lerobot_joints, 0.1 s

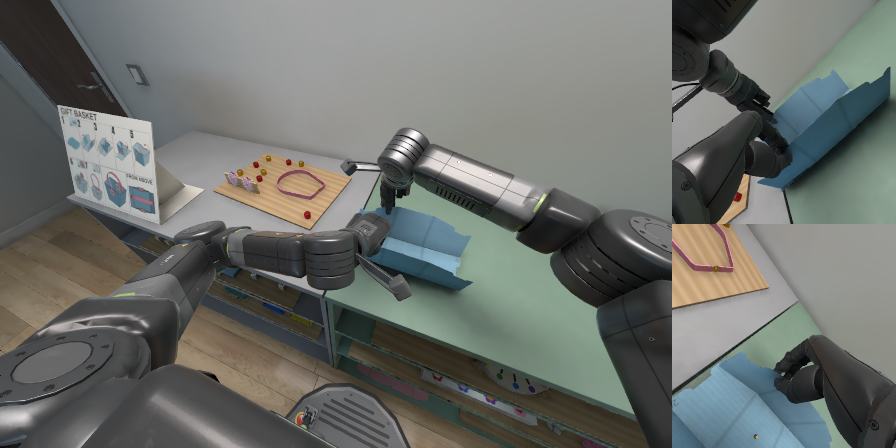R joints 90 3 -85 75 56 -82 56, 556 71 98, -7 -13 -99, 97 24 -10, 0, tips 16 39 124, 26 50 125, 4 50 125, -10 42 56, -22 42 51. L joints 57 35 -66 138 14 -97 64, 416 70 98, 34 -2 -94, -92 22 -33, 0, tips 14 -41 123, 18 -53 126, 4 -51 124, -10 -43 56, -22 -42 51. Torso joints 279. Base. Head 22 44. Camera 94 32 510, 63 27 -73, 37 -93 -2
{"right_j1.pos": 90.0, "right_j2.pos": 3.4, "right_j3.pos": -84.7, "right_j4.pos": 74.7, "right_j5.pos": 56.2, "right_j6.pos": -81.5, "right_j7.pos": 55.9, "right_grip.pos": 0, "right_thumb_x.pos": 15.7, "right_thumb_y.pos": 39.4, "right_thumb_z.pos": 123.8, "right_index_x.pos": 25.6, "right_index_y.pos": 49.7, "right_index_z.pos": 125.1, "right_middle_x.pos": 4.4, "right_middle_y.pos": 50.1, "right_middle_z.pos": 125.0, "right_ring_x.pos": -10.1, "right_ring_y.pos": 42.4, "right_ring_z.pos": 56.0, "right_little_x.pos": -22.0, "right_little_y.pos": 41.8, "right_little_z.pos": 50.9, "left_j1.pos": 57.2, "left_j2.pos": 34.5, "left_j3.pos": -66.2, "left_j4.pos": 138.4, "left_j5.pos": 14.3, "left_j6.pos": -97.2, "left_j7.pos": 64.0, "left_grip.pos": 0, "left_thumb_x.pos": 13.9, "left_thumb_y.pos": -41.4, "left_thumb_z.pos": 123.5, "left_index_x.pos": 18.3, "left_index_y.pos": -52.6, "left_index_z.pos": 125.6, "left_middle_x.pos": 4.2, "left_middle_y.pos": -51.3, "left_middle_z.pos": 123.9, "left_ring_x.pos": -10.2, "left_ring_y.pos": -42.7, "left_ring_z.pos": 56.1, "left_little_x.pos": -21.8, "left_little_y.pos": -41.8, "left_little_z.pos": 51.3, "t1.pos": 279.1, "forward.pos": 0.0, "left.pos": 0.0, "turn_left.pos": 0.0, "pan.pos": 21.7, "tilt.pos": 43.8}

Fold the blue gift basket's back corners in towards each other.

{"right_j1.pos": 88.2, "right_j2.pos": 9.0, "right_j3.pos": -82.3, "right_j4.pos": 79.2, "right_j5.pos": 60.1, "right_j6.pos": -73.0, "right_j7.pos": 43.3, "right_grip.pos": 0, "right_thumb_x.pos": 18.2, "right_thumb_y.pos": 65.5, "right_thumb_z.pos": 111.2, "right_index_x.pos": 20.0, "right_index_y.pos": 38.1, "right_index_z.pos": 119.1, "right_middle_x.pos": 4.9, "right_middle_y.pos": 37.2, "right_middle_z.pos": 117.1, "right_ring_x.pos": -10.5, "right_ring_y.pos": 42.0, "right_ring_z.pos": 56.5, "right_little_x.pos": -21.4, "right_little_y.pos": 41.4, "right_little_z.pos": 51.2, "left_j1.pos": 58.0, "left_j2.pos": 39.3, "left_j3.pos": -65.8, "left_j4.pos": 138.3, "left_j5.pos": 18.6, "left_j6.pos": -86.9, "left_j7.pos": 57.8, "left_grip.pos": 0, "left_thumb_x.pos": 18.1, "left_thumb_y.pos": -65.8, "left_thumb_z.pos": 112.0, "left_index_x.pos": 19.4, "left_index_y.pos": -36.8, "left_index_z.pos": 118.8, "left_middle_x.pos": 5.2, "left_middle_y.pos": -41.2, "left_middle_z.pos": 118.2, "left_ring_x.pos": -10.4, "left_ring_y.pos": -42.9, "left_ring_z.pos": 56.0, "left_little_x.pos": -21.3, "left_little_y.pos": -41.6, "left_little_z.pos": 51.4, "t1.pos": 279.0, "forward.pos": 0.0, "left.pos": 0.0, "turn_left.pos": 0.0, "pan.pos": 21.7, "tilt.pos": 43.8}
